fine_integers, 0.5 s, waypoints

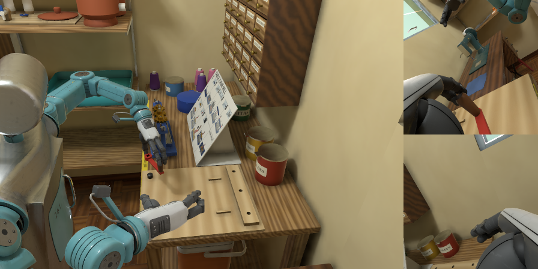R 443 -197 1148, 17 90 -40, 98 -18 2, 96, tips 15 -12 123, 21 106 124, 4 106 125. L 427 177 981, 10 -26 -96, -35 89 -28, 96, tips 15 17 120, 23 -117 117, 3 -111 120. Base. Camera 393 -677 1616, 20 82 -54, 98 -22 3
44335,-19749,114806,-16557,-14050,-11063,9600,1501,-1201,12308,2122,10561,12426,403,10631,12533,42652,17662,98099,-5733,30111,-4340,9600,1479,1651,12002,2276,-11660,11745,320,-11113,12018,0,0,0

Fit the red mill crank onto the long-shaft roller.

44327,-19748,114784,-16567,-14056,-11056,9600,1500,-1198,12309,2123,10560,12426,403,10630,12534,45462,26696,101388,-11142,28034,-4088,9600,1537,-605,12467,1875,-9961,12344,490,-10692,12094,1,13,2
